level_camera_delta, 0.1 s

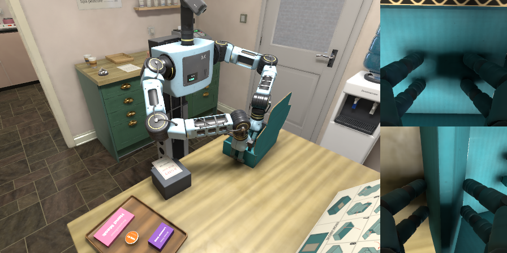R 228 627 719, 21 95 24, 62 -32 72, 39, tips 18 -26 131, 19 29 131, -19 28 131, -19 -26 131. L 311 645 846, 0 100 0, 65 0 76, 44, tips 19 30 131, 19 -30 131, -19 -31 131, -19 29 131. Base. Camera 663, -1 55 83, 100 1 0

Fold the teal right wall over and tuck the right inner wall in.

R500509498482500517485t500506499i500490498m500490498r500509498 L500510501501500500505t500502501i500497501m500496501r500499501 B500500500
